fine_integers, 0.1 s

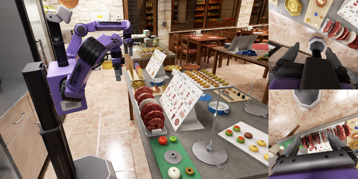R 356 -126 342, 4 -2 -100, 40 92 0, 94. L 547 202 397, 0 0 -100, 0 -100 0, 94. Base. Camera 85 -1065 693, 33 85 -42, 92 -39 -6
35611,-12568,34234,6331,30347,-133,9400,54705,20194,39706,-31410,-1,-3,9400,0,0,0

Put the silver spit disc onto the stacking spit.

37228,-12256,33366,10886,28621,-95,9400,54704,20206,39699,-31416,-8,2,9400,-2,0,-1
